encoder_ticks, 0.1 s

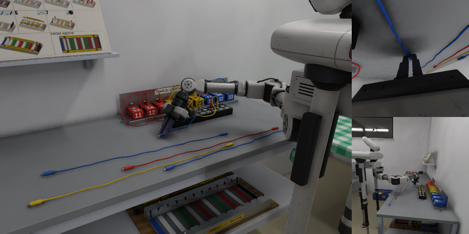R joints 42 90 -89 98 119 -64 128, 740 200 25, -11 63 -77, -98 -18 -1, 11. Torso joints 571. Base. Camera -209 723 511, 79 -49 -36, -52 -85 0
2528,3067,1039,3158,3405,1317,3505,11,571,0,0,2048

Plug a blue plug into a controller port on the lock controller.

2515,3111,1068,3158,3400,1280,3498,0,571,0,0,2048
